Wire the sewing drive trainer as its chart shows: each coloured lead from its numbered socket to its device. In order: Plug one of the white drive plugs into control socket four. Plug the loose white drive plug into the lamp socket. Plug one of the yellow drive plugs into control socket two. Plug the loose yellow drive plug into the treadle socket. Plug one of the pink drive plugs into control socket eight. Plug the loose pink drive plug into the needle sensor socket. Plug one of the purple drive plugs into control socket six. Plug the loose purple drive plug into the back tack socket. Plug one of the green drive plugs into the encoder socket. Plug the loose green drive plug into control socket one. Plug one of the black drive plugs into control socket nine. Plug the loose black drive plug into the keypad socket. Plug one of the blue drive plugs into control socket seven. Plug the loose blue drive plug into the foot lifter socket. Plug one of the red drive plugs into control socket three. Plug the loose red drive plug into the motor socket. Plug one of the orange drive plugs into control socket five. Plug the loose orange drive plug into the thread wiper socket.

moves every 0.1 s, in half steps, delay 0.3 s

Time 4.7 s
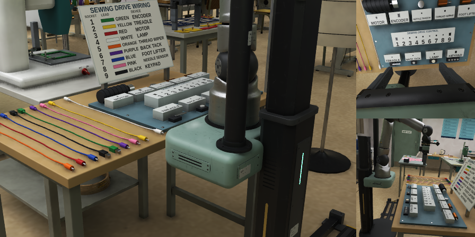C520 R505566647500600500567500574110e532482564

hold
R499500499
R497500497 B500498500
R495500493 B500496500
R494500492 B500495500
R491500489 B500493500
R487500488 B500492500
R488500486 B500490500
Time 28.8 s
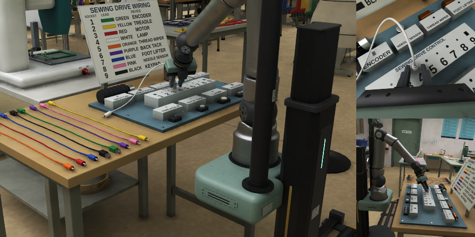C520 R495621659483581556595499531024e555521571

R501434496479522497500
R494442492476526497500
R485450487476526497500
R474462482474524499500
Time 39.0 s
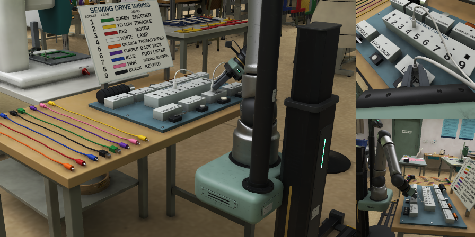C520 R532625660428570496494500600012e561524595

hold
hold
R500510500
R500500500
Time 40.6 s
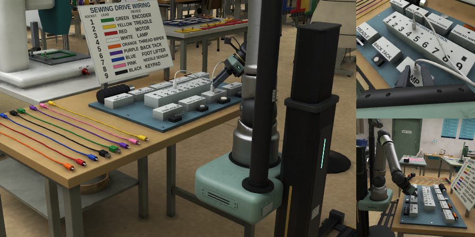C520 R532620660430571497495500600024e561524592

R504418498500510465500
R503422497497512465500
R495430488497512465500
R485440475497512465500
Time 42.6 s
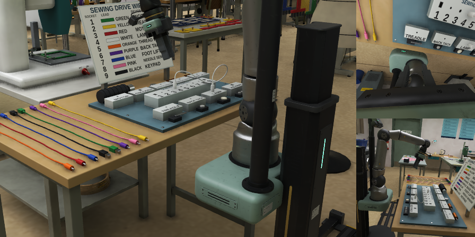C520 R488584605536592484542500591028e550522575

R447570439489516485500
R452580446489516488500
R456586450491516489500
R461586454492516490500
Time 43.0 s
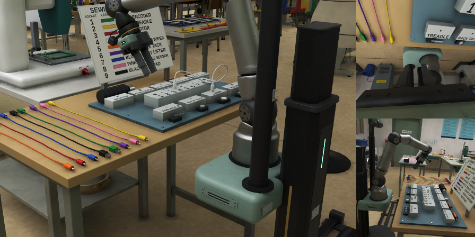C520 R474595588546584472552499585028e537526592

R465580461493514493500
R470570468493512493500
R477550474494508495500
R485532484497506497500
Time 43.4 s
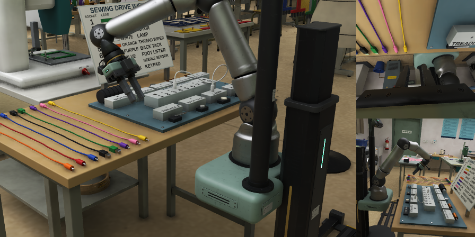C520 R465613577550577461562499579028e522534602

R494516492
hold
hold
hold
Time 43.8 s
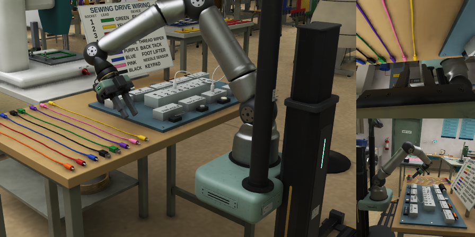C520 R461623572550574456566500575028e513541606

R504504496497500497503
R512508489494500492500
R520516483489500488500
R526520477486502485500
R526526477486502485500
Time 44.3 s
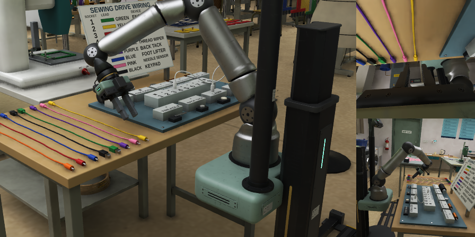C520 R461624572551573455566500575031e512541606

R524528479487502488500e486522522
R522528482491500492500e488520519
R518528486495500493500
R514528488
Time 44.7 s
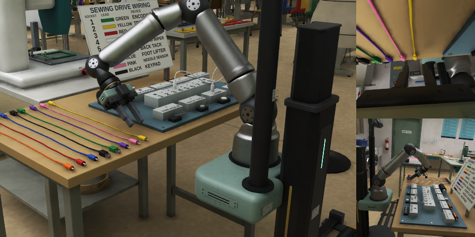C520 R466628567558563448567500574031e509545609

R510526492499500499500
R505516494
hold
hold
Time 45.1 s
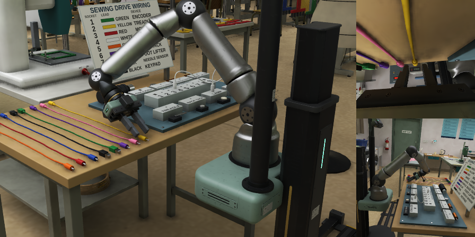C520 R470635564561558445567500574031e507548612

R500500500500500500469
hold
hold
hold
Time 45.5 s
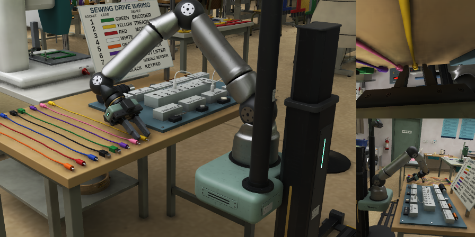C520 R471637563561557445567500574031e506549612

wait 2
R504478501501502501500
R507454501504506504500
R513432501509512508500
R514418502512516511500
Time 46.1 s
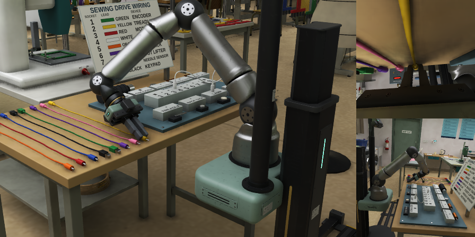C520 R471637563561557445567500574013e506549612

R519406503518520513500
R520402502519522515500
R520400502521522516500
R520400505522522514500
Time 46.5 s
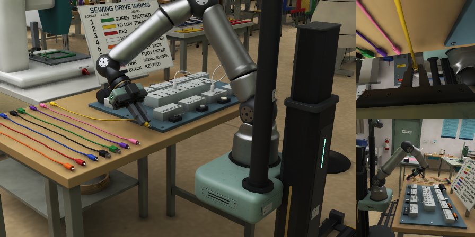C520 R473623564552564444573500568013e519537605

R520400505521522513500
R520400505521522513500
R520398507522522512500
R522398509525520509500
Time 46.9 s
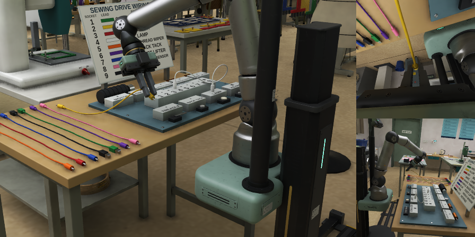C520 R478600565534579448584499554013e542523583

R520400510525520509500
R519404515525520509500e530510433
R519418530527520508500
R514438547529520507500
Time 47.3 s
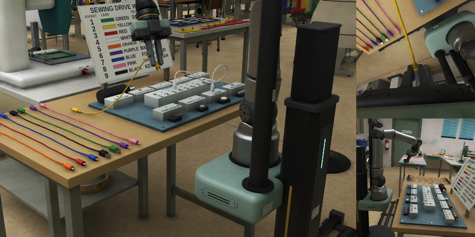C520 R483577566518589459592499539013e557521560

R508464569530522505500
R499492588530522505500
R494518599529518504500
R493534607529516504500
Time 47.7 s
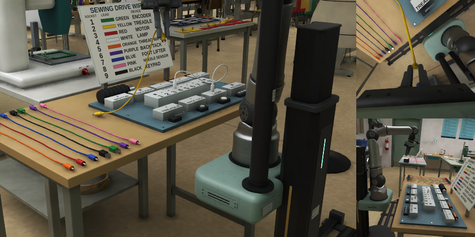C520 R487559572506597476597499524013e562523548

R490542607529516504500
R490542607527516503500
R490542607527514500500
R492542608528512498500
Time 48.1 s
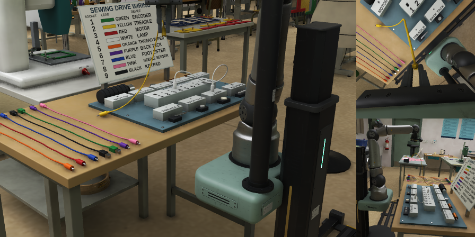C520 R486562593501600498600499509013e561523549

R492544608528512498500
R492546605527512500500
R491554600530512500500
R492564590531512498500
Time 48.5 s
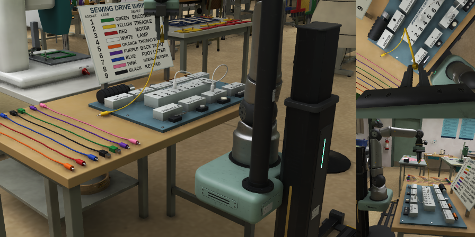C520 R484571617502598518600499497013e557522555

R495582565530512497500
R498596541530512497500
R501602520528510496500
R502602507522508496500
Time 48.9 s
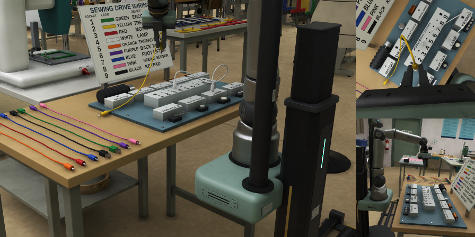C520 R483582639505592538599499487013e554521565

R500590500514504496500
R499572499
R499550499
R501532499
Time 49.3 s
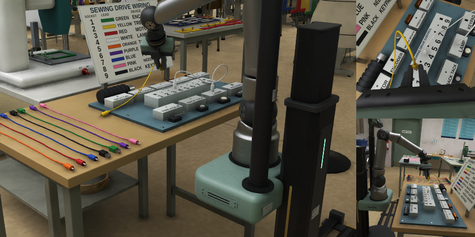C520 R483604645512582555598500479013e550521575

R501516499
hold
hold
hold
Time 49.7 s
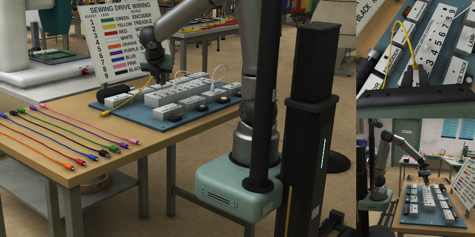C520 R483616645513581557598499479013e547522583

R500506500499500499500
R499514501
R499518501
R499516499e498504520
R500514500
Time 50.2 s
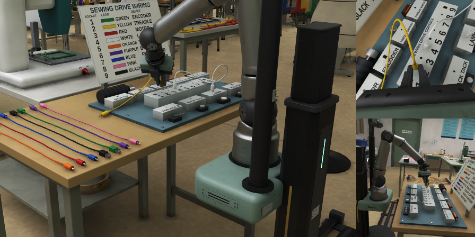C520 R483617645513581557598499479013e547523584

R501516501
R500518500
R500520500
R500522500
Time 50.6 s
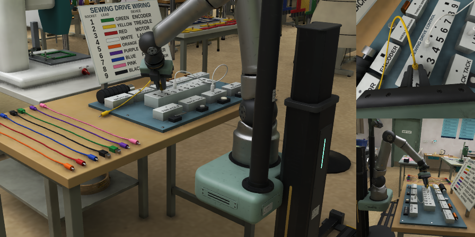C520 R483621645514581557598499479013e546523588

R500520500
hold
hold
hold
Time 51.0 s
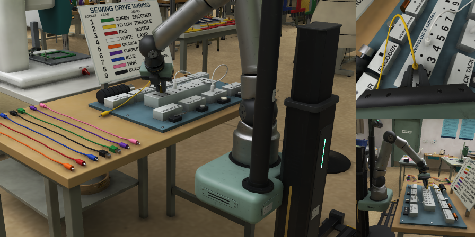C520 R483623645514580558598499478013e545524589

R500510500
R500500500
R500498500
R500498500497500500511
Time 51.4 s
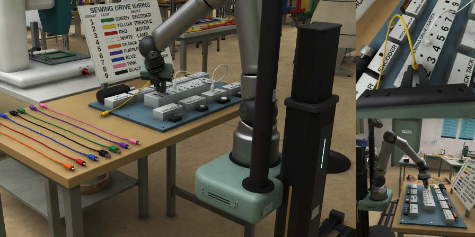C520 R483623645514580559598499478013e545524589

hold
hold
hold
R500496500
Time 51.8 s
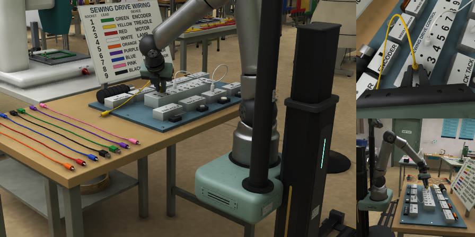C520 R483623645514581557598499479017e546524589

R500484500
R500466500
R500444500495502503500
R499428499490506505504
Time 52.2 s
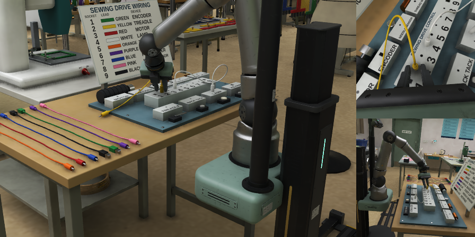C520 R483622645514582556598499478024e546524588

R500416497482514508500
R498410493474518509500
R494412492471520509500
R482420490471520511500
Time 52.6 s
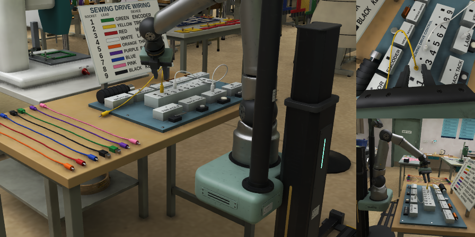C520 R482608645513585551597500475028e549522580

R468436488471520511500
R451452483471520511500
R431480481472520513500
R421506477473520516500e471522584
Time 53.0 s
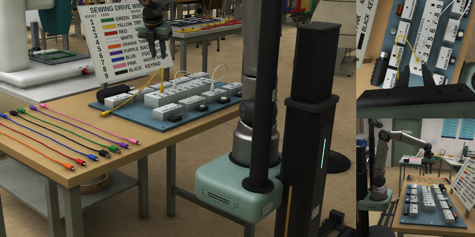C520 R480589643511595529592501461028e550522578

R424532477473520516500
R432552480474520517500
R441568482474518520500
R451578486476518521500
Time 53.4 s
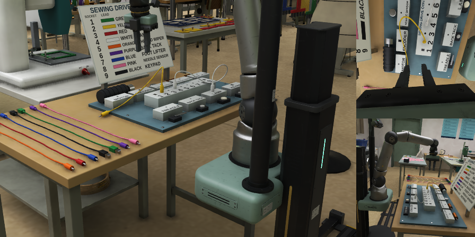C520 R464586638504600507585500447028e545525594

R460578488478518518500
R467574489480518517500
R477558493485514514500e502514531
R486538495491508510500
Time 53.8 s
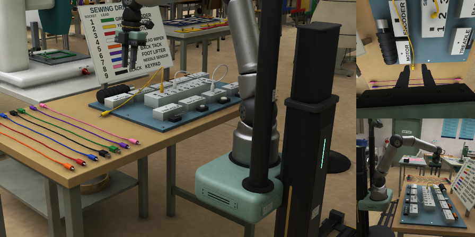C520 R452601634490599488576500435028e541530605

R493520499
hold
R501500499500500500500
hold
